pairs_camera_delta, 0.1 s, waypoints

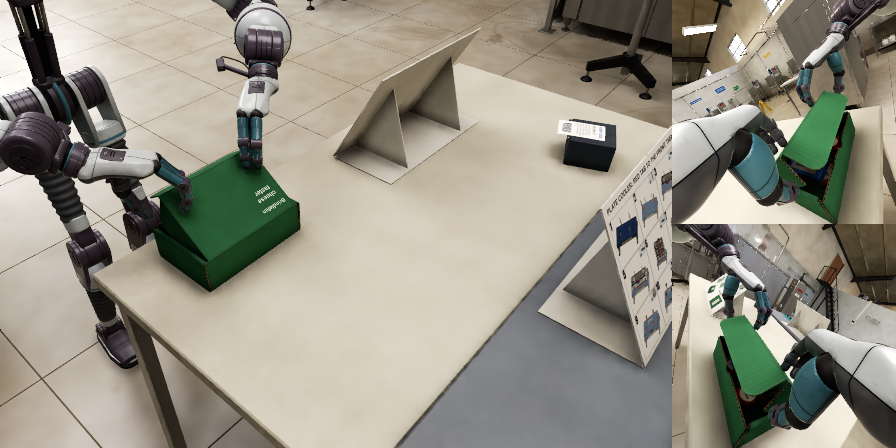R -334 -36 1105, 34 68 65, 94 -31 -16, 63, tips 21 17 153, 30 102 155, 6 98 155. L -182 -148 1239, -2 95 32, -5 -32 95, 62, tips 21 -18 153, 30 -102 155, 5 -98 154. Base. Camera 1618, 0 -77 -63

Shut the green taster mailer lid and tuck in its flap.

R: position x=-9 y=-14 z=+1 rotation rx=+2.6 ry=-1.2 rz=+19.2 grip=+9 thumb thumb_x=+0 thumb_y=-4 thumb_z=+0 index index_x=+0 index_y=+3 index_z=+0 middle middle_x=+0 middle_y=+5 middle_z=+0 | L: position x=-12 y=-12 z=-2 rotation rx=+14.4 ry=-12.5 rz=-3.5 grip=+7 thumb thumb_x=+0 thumb_y=+5 thumb_z=+0 index index_x=+0 index_y=-1 index_z=+0 middle middle_x=+0 middle_y=-5 middle_z=+0 | base forward=+0 left=+0 turn_left=+0.0
